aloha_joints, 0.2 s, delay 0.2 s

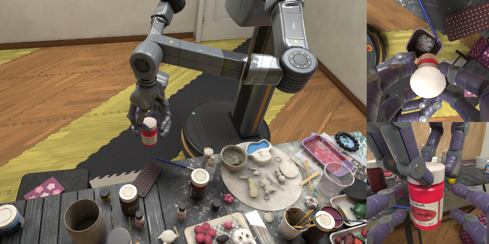R joints 60 -6 -101 52 -134 -17 -68, 575 436 74, 30 94 -14, 95 -31 0, 74, tips 22 -46 176, 22 47 176, -22 47 176, -22 -47 176. L joints 28 71 -33 108 73 -92 -121, 578 451 132, 0 0 -100, 85 52 0, 30, tips 24 24 175, 22 -26 175, -22 -25 175, -22 25 175. Torso joints 624. Camera 662 1130 843, -21 -67 -72, -97 24 6
[0.493, 1.232, -0.572, 1.888, 1.270, -1.614, -2.106, 0.20, 0.024, 0.024, 0.175, 0.022, -0.026, 0.175, -0.022, -0.025, 0.175, -0.022, 0.025, 0.175, 1.051, -0.106, -1.770, 0.907, -2.342, -0.294, -1.185, 0.49, 0.022, -0.046, 0.176, 0.022, 0.047, 0.176, -0.022, 0.047, 0.176, -0.022, -0.047, 0.176, 0.624]

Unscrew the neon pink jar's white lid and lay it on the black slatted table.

[0.498, 1.224, -0.573, 1.895, 1.269, -1.621, -2.096, 0.10, 0.022, -0.007, 0.160, 0.024, 0.019, 0.152, -0.020, 0.020, 0.151, -0.020, -0.020, 0.151, 1.043, -0.115, -1.762, 0.894, -2.341, -0.292, -1.192, 0.48, 0.022, -0.044, 0.176, 0.022, 0.045, 0.176, -0.022, 0.045, 0.176, -0.022, -0.045, 0.176, 0.624]
